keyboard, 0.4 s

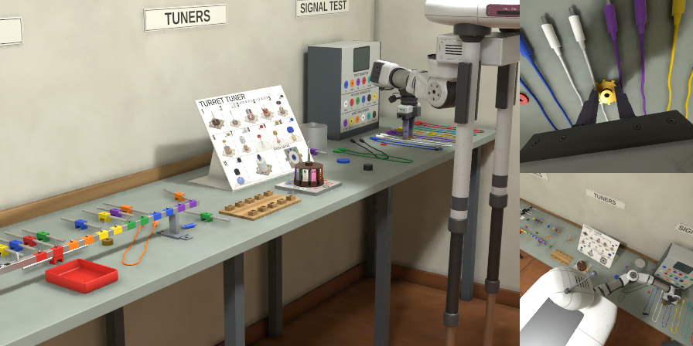R 576 642 3147, 1 100 0, 60 -1 80, 30. Base. Camera 659, 0 24 97, 100 1 0

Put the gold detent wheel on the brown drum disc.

> a1 r8 x17
